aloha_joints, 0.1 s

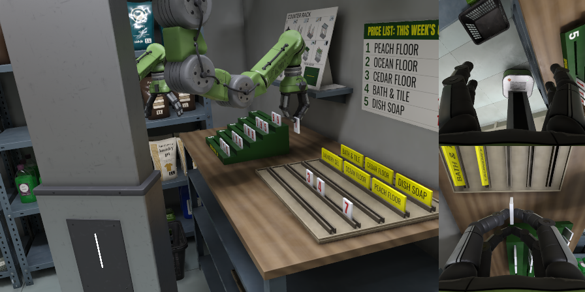R joints 36 0 53 64 109 159 -41, 441 -460 175, -1 -1 -100, -41 91 0, 1, tips 19 -8 147, 18 8 147, -18 4 146, -18 -7 146. L joints -10 37 19 51 51 -136 151, 639 101 167, 0 0 -100, 0 -100 0, 126, tips 18 74 147, 18 -74 147, -18 -74 147, -18 74 147. Torso joints 797. Base. Camera -842 -469 503, 93 21 -31, 19 -98 -9
[-0.170, 0.653, 0.330, 0.883, 0.891, -2.375, 2.632, 1.00, 0.018, 0.074, 0.147, 0.018, -0.074, 0.147, -0.018, -0.074, 0.147, -0.018, 0.074, 0.147, 0.625, -0.005, 0.933, 1.112, 1.911, 2.781, -0.707, 0.01, 0.019, -0.008, 0.147, 0.018, 0.008, 0.147, -0.018, 0.004, 0.146, -0.018, -0.007, 0.146, 0.797, 0.000, 0.000, 0.000]

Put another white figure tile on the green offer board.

[-0.170, 0.653, 0.330, 0.883, 0.891, -2.376, 2.632, 1.00, 0.018, 0.074, 0.147, 0.018, -0.074, 0.147, -0.018, -0.074, 0.147, -0.018, 0.074, 0.147, 0.539, 0.098, 0.960, 0.999, 1.862, 2.840, -0.674, 0.00, 0.019, 0.002, 0.142, 0.018, -0.007, 0.140, -0.018, -0.008, 0.139, -0.018, 0.006, 0.140, 0.796, 0.000, 0.000, 0.000]
